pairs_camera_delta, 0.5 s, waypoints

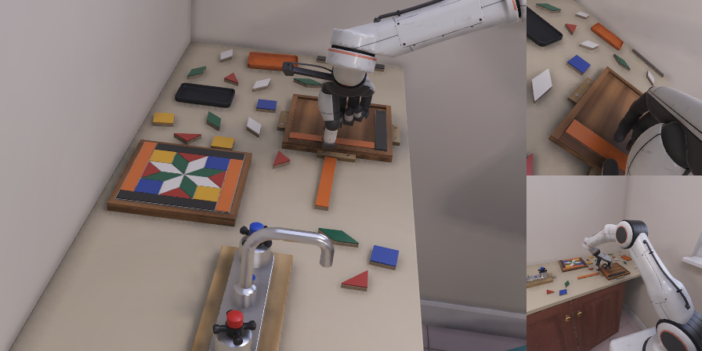R 137 -75 1525, -6 84 53, 12 -52 84, 15, tips 25 40 155, 24 93 156, 9 61 105, -14 58 93, -30 56 84. Base. Camera 768, 7 -84 -54

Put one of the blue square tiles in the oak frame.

position x=+13 y=+4 z=-69 rotation rx=-0.1 ry=+1.2 rz=+0.9 grip=+12 thumb thumb_x=-1 thumb_y=-8 thumb_z=+0 index index_x=-1 index_y=+8 index_z=+0 middle middle_x=+0 middle_y=+0 middle_z=+0 ring ring_x=+0 ring_y=+0 ring_z=+0 little little_x=+0 little_y=+0 little_z=+0
